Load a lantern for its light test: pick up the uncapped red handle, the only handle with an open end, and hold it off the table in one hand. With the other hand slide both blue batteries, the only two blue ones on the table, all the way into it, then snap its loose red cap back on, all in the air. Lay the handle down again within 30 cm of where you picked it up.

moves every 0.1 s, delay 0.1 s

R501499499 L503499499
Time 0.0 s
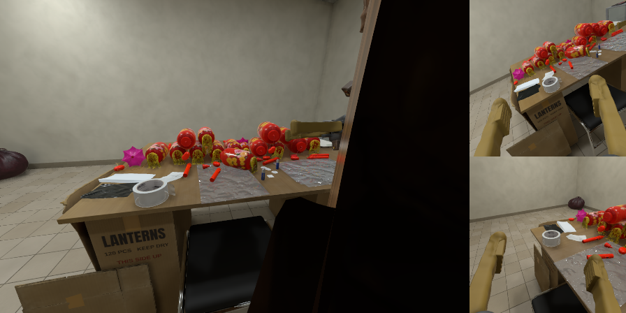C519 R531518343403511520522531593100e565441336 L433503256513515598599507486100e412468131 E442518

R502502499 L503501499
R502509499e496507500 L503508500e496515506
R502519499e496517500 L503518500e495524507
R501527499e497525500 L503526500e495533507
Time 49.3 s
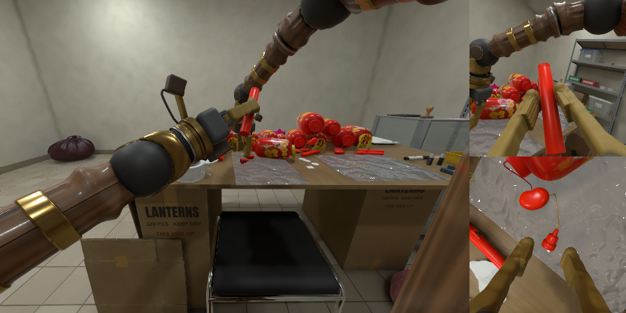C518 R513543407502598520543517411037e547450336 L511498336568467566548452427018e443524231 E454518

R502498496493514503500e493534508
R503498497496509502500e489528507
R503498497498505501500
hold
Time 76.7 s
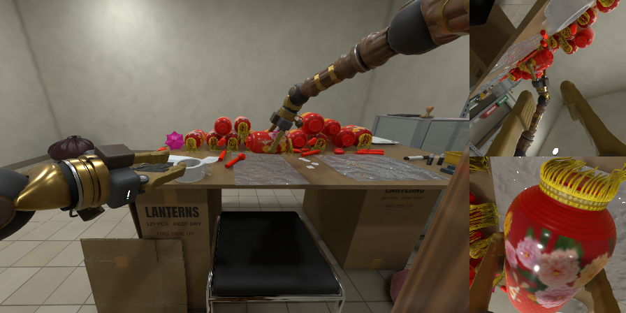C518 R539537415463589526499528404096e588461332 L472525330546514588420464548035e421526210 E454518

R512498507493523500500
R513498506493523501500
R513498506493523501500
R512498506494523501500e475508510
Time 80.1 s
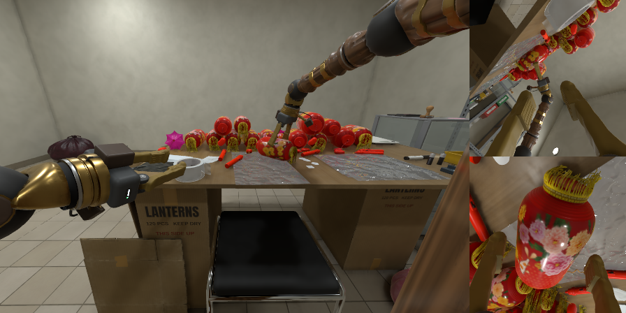C518 R551534422482595525428505431100e580461335 L472525330546514587420464548035e421526210 E454518

R504458467
R501463458
R498470456
R498477462
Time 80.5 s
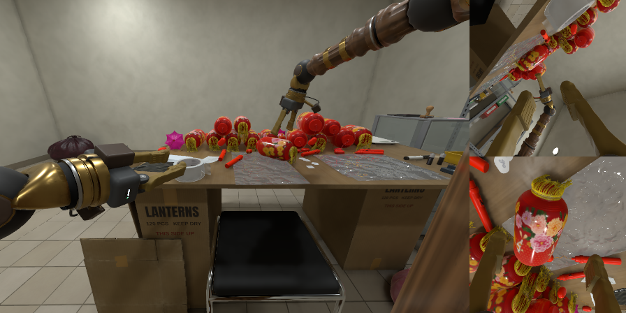C518 R551522412482595526428505431100e592453329 L472525330546514587420464548035e421525210 E454518

R500486474
hold
hold
hold
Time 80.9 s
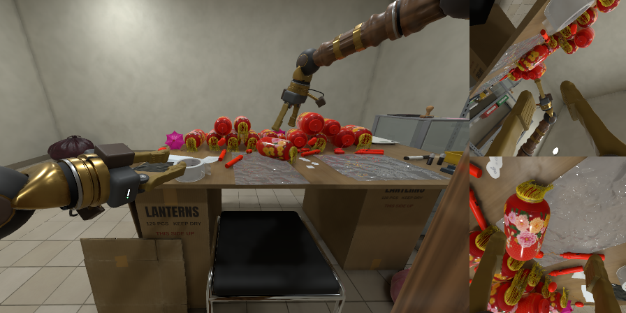C518 R550518405482595526428505431100e599450323 L472525330546514587420464548035e421525211 E454518

hold
hold
hold
hold
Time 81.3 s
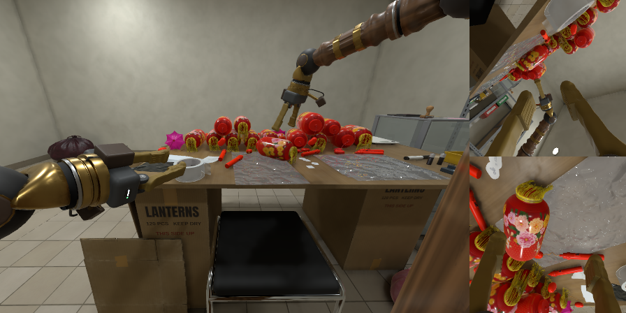C518 R550518405482595525428505431100e599450323 L472525330546514588420464548035e421526210 E454518

hold
hold
hold
hold
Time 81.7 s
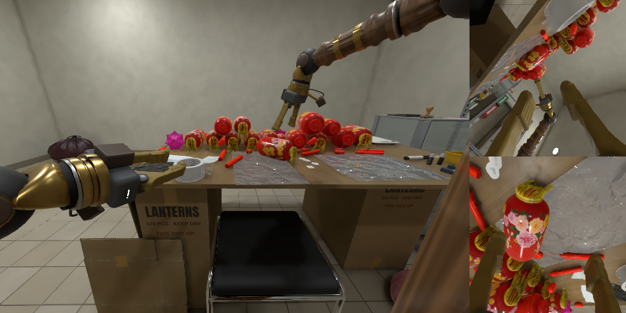C518 R550518405482595525428505431100e599450323 L472525330546514588420464548035e421526210 E454518

done
